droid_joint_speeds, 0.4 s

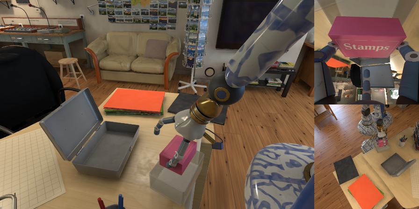R joints -105 16 -23 138 14 -1 -60, 135 417 141, 16 46 -87, -67 70 25, 112, tips 0 -69 147, 58 36 147, -48 28 149. Torso joints 516. Camera -276 375 524, 84 18 -51, 21 -98 0

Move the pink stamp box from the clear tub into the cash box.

[0.21, 0.06, 0.17, -0.16, -0.06, 0.09, -0.03, 0.31, 0.000, 0.000, 0.000, 0.002, -0.003, -0.001, 0.000, 0.000, 0.000, 0.000]
